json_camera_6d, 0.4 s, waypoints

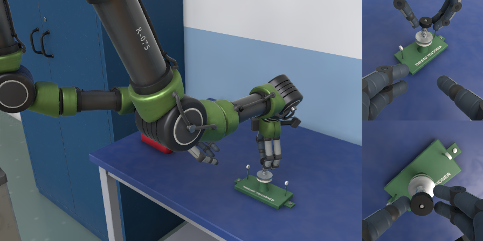R 234 112 1127, 3 90 43, 18 41 -89, 27, tips 0 -23 145, 12 21 146, -12 21 146. L 85 95 1121, 81 54 25, -1 44 -90, 34, tips 0 26 145, 12 -25 147, -12 -25 147. Base. Camera 708, -3 -90 -44
{"right": {"position": [0.234, 0.112, 1.127], "rotation": [0.984, -0.106, 0.145, 0.176, 0.415, -0.893], "gripper": 0.027, "thumb": [0.000, -0.023, 0.145], "index": [0.012, 0.021, 0.146], "middle": [-0.012, 0.021, 0.146]}, "left": {"position": [0.085, 0.095, 1.121], "rotation": [0.592, -0.722, -0.357, -0.008, 0.438, -0.899], "gripper": 0.034, "thumb": [0.000, 0.026, 0.145], "index": [0.012, -0.025, 0.147], "middle": [-0.012, -0.025, 0.147]}, "base": [0.000, 0.000, 0.000]}

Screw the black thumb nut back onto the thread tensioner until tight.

{"right": {"position": [0.232, 0.111, 1.127], "rotation": [0.331, -0.425, 0.843, 0.943, 0.120, -0.310], "gripper": 0.031, "thumb": [0.000, -0.024, 0.145], "index": [0.012, 0.024, 0.146], "middle": [-0.012, 0.024, 0.146]}, "left": {"position": [0.085, 0.094, 1.122], "rotation": [0.592, -0.722, -0.358, -0.008, 0.438, -0.899], "gripper": 0.034, "thumb": [0.000, 0.026, 0.145], "index": [0.012, -0.025, 0.147], "middle": [-0.012, -0.025, 0.147]}, "base": [0.000, 0.000, 0.000]}
